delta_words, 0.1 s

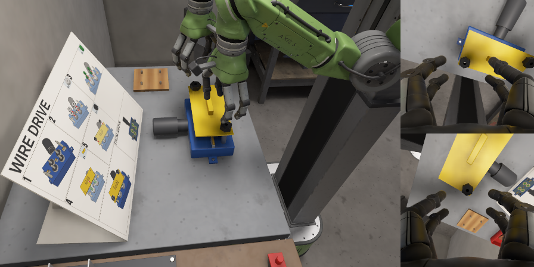R 17 454 675, 0 100 -1, -76 0 -65, 70, tips 18 -43 146, 18 43 146, -18 43 147, -18 -44 146. L 78 455 511, 0 100 0, -43 0 90, 71, tips 18 43 147, 18 -43 147, -18 -43 147, -18 43 146. Base. Camera 635, 4 74 67, 100 -6 0

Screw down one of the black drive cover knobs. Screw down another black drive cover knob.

done
